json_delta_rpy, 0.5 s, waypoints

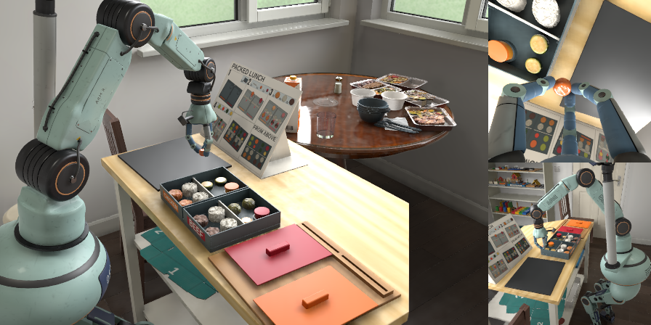R 336 344 105, -3 -8 -100, -27 96 -7, 21, tips 0 -34 147, 8 6 147, -9 6 147. Base. Camera 196 -1033 752, 18 88 -45, 98 -20 0

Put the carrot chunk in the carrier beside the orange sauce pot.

{"arm": {"position": {"x": 19.1, "y": -129.3, "z": -14.5}, "rotation": {"roll": -4.5, "pitch": 0.0, "yaw": -7.2}, "grip": 0.04, "thumb": {"thumb_x": 0.0, "thumb_y": 8.4, "thumb_z": -2.1}, "index": {"index_x": -6.1, "index_y": -5.2, "index_z": -3.8}, "middle": {"middle_x": 6.0, "middle_y": -4.6, "middle_z": -3.3}}, "base": {"forward": -0.1, "left": -0.1, "turn_left": 0.0}}
